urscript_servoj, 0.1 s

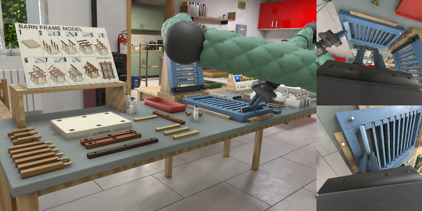R joints 111 23 -113 134 -120 79 26, 592 33 69, 57 1 -82, 82 0 57, 7. L joints 109 58 -95 102 128 -74 -47, 761 244 279, 1 -59 -81, 100 1 0, 27. Torso joints 537. Base. Camera -177 1186 364, 78 -58 -23, -59 -80 3
servoj([1.9393, 0.4042, -1.9667, 2.3344, -2.0909, 1.3852, 0.4518]) # right
rq_move(239) # right
servoj([1.9022, 1.0110, -1.6497, 1.7769, 2.2263, -1.2830, -0.8148]) # left
rq_move(192) # left
set_torso([0.537])
set_base([0.000, 0.000, 0.0000])

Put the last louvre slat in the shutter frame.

servoj([1.9196, 0.4036, -1.9801, 2.3180, -2.1177, 1.3758, 0.4473]) # right
rq_move(255) # right
servoj([1.9022, 1.0109, -1.6494, 1.7766, 2.2273, -1.2833, -0.8146]) # left
